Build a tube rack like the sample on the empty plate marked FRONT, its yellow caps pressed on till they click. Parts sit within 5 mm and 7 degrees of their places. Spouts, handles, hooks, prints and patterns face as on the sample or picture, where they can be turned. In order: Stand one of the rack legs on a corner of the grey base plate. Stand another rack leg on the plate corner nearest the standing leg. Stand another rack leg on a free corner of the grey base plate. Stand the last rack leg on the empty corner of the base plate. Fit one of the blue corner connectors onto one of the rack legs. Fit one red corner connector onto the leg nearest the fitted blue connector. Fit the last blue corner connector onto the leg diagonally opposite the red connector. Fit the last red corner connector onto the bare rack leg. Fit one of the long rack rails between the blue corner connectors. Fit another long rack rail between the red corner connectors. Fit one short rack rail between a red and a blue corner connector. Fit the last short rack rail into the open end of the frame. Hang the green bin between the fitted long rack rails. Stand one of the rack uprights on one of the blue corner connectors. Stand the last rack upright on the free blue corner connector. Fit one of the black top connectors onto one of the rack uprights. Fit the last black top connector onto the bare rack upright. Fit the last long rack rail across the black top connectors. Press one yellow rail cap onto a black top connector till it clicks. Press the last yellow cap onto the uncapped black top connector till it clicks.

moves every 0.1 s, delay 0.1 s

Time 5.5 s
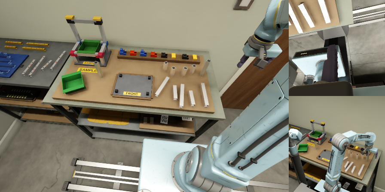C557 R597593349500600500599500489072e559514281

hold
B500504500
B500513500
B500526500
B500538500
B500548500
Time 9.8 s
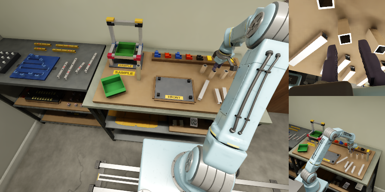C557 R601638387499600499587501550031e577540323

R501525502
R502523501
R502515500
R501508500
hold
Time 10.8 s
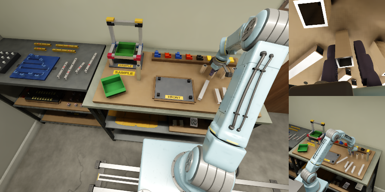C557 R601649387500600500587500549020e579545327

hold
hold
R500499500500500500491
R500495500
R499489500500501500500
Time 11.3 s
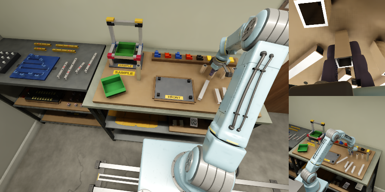C557 R601648387500600500587500549019e579545327

R495479499500506500500
R489472497499511500500
R477470494499514500500
R465474491500516500500
R456480489500517500500
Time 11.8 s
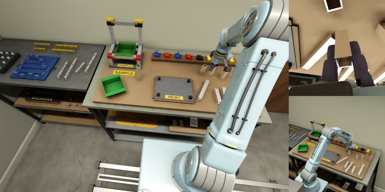C557 R594635385500600500594500533019e572538323

R453487489500517500500
R452495489500518500500
R454503489499517500500
R465514491499515500500
R477521495500513500500
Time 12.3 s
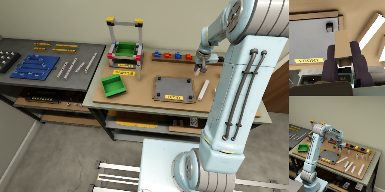C557 R569632379500600499600500501019e556530316

R489519497500509500500
R496513499500504500500
R499508500
hold
hold
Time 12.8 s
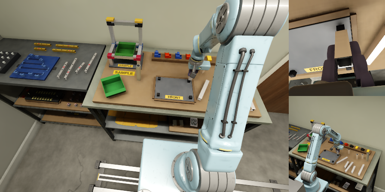C557 R564640378500600499599499490019e552532319

hold
hold
R500505500
R500510500501501501500
R499515500
R500516500500500500500
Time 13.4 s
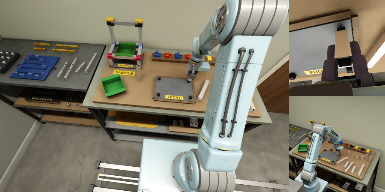C557 R564643378500600500599500489019e553533320

R500517500
R500517500
R500512500
hold
hold
R500506500
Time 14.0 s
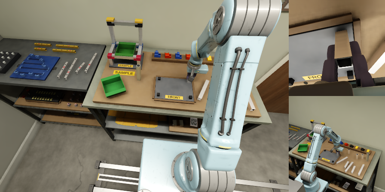C557 R564646379500600500599500489019e553535323

R500502500500500500510
R500501500500500500509
hold
hold
R500499500
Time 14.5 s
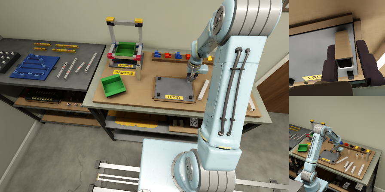C557 R564646378500600500599500489028e553535323

R499495500
R498491500
R498490501
R499491501
R500489500
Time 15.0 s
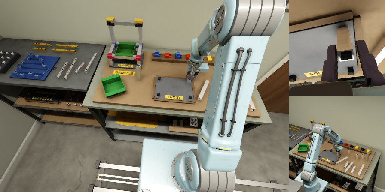C557 R564643378500600500599500489028e552533321

R502484500
R510479501499498500500
R522477503499497500500
R535482506500496500500
R544489508500495500500
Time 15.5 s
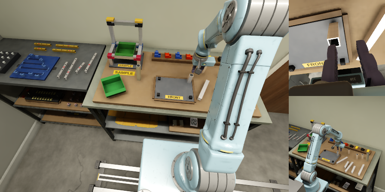C557 R570633379500600500600500492028e554530317

R548495508500494500500
R549499508500494500500
R548500508500494500500
R548501509500494500500
R548503509500494500500
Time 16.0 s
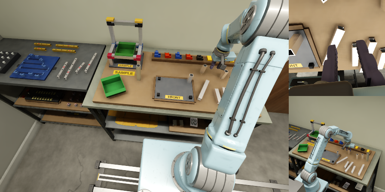C557 R597631384500600500600500503028e568534320

R545506508500495500503
R538511506500495500500
R529514504501496500500
R516513503
R506510502
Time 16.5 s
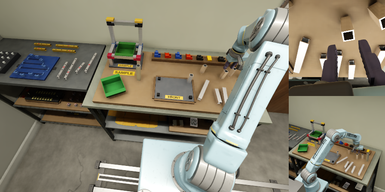C557 R617636387500600500599500512031e581543324

R501506501
R500502500
hold
hold
R500505500
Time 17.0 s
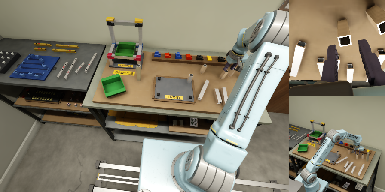C557 R618638388500600500599500512031e583545325

R500511500499500500500
R501517500
R502521500
R502518500
R501514500
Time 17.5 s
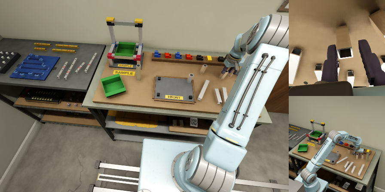C557 R618646388500600499599500512031e584548328

R501507500
hold
hold
R500500500500499500480
hold
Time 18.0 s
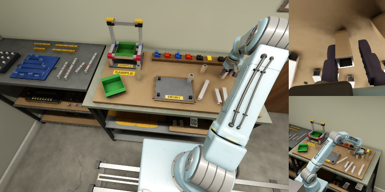C557 R619649388500600499599500512031e585550329

R500500500500500500500
hold
hold
hold
R500499500
R499495500
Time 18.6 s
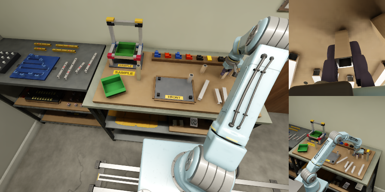C557 R619649388500600499599500513019e585550329

R498489499
R491483494500501500500
R483479488500502500500
R471481481500503500500
R463485475500504500500
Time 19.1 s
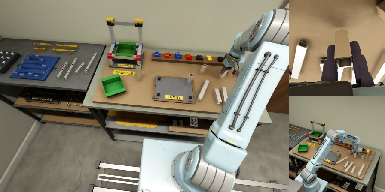C557 R613641384500600500599500511019e582544325

R459490472500505500500
R458493471500505500500
R458494471499505500500
R458494471499505500500
R456495471500505500500
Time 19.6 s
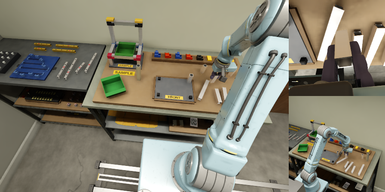C557 R590636368500600500600500501019e568530314

R458496472500505500500
R458497471500505500500
R460500472500504501500
R466506477499504501500
R473511482499503500500
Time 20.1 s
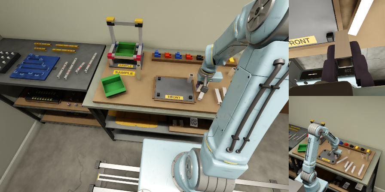C557 R567634353500600500600500492019e555521301

R484512490
R493510495500501500500
R498506499
hold
hold
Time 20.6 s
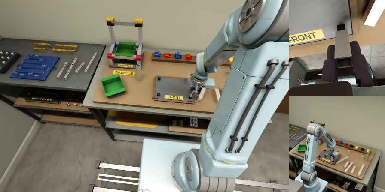C557 R561639348500600499599500489019e552521302

hold
hold
hold
R501500500
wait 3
R500505501
R500511501500500501500
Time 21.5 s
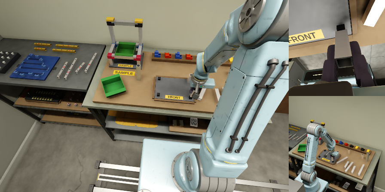C557 R561639349500600500599500489019e552521302

R500515500
R500516499
R500517500
R500515500
R500510500
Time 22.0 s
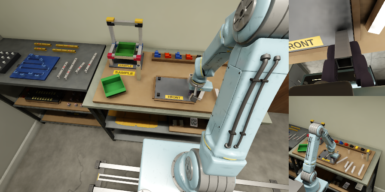C557 R561646349499600499599501489019e553524308

R500510500
hold
hold
R500505500
R500502500500500501510
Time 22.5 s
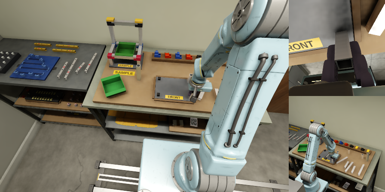C557 R561646349500600500599500489019e553524308

R500501500500500501509
hold
hold
R500499500
R499495500
R498491500
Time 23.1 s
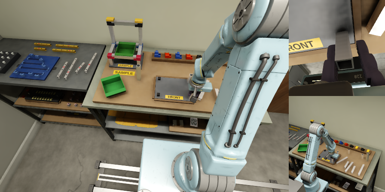C557 R561646349499600500599501489028e554524308

R498491500
R499491500
R500487500
R502482501500499500500
R510478506500497500500e498494488
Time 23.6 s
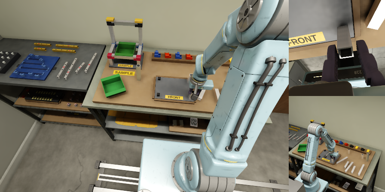C557 R561641349499600500599501489028e552521303

R521477513500495500500e503497492
R532483520500493500500e513502502
R542490525500491499500
R545496526500490500500
R546499527500490500500
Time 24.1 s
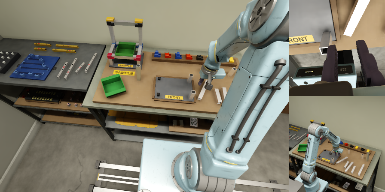C557 R574631357500600500600500500028e557521302

R546500527500490500500
R544500527500490500500
R545500527500490500500
R545500527500490499500
R546500527501490499500
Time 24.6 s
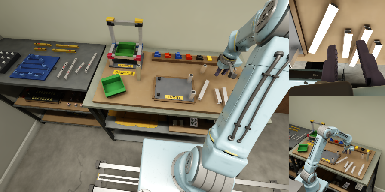C557 R599631372499600499598501520028e571530313

R546500526501490500503
R545503526500490500503
R543506526500490500500
R537511522501492500500
R528514517501494500500
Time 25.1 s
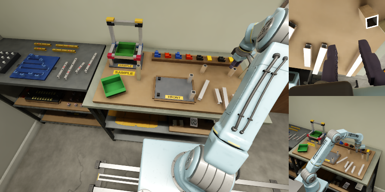C557 R624632386499600499592501539031e586545323

R516513510
R507512505500498499500
R502506501
hold
hold
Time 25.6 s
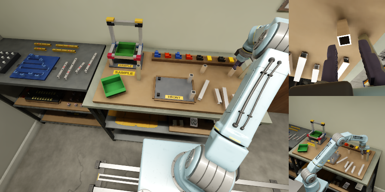C557 R633638392500600500589500545031e593553328

R500505500
R500511500
R500518500
R501521501
R502519501
